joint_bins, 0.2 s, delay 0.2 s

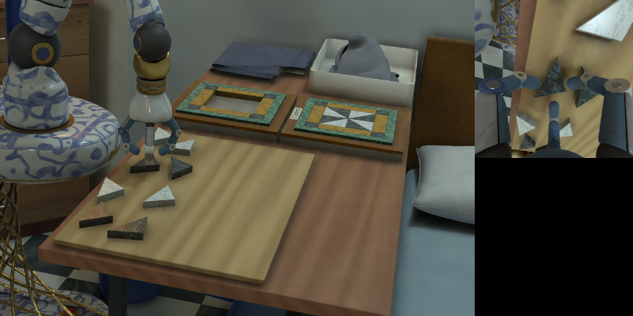R joints -44 18 -60 140 29 34 -28, 341 -52 38, 0 0 -100, 98 -20 0, 46, tips 0 -31 133, 27 15 133, -27 16 132. Torso joints 466. Base. Camera 831 -1498 723, -19 90 -40, 97 24 7

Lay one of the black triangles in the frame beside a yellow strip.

136 132 136 129 135 124 120 83 128 128 128 128 128 128 128 128 128 128 128 128 128
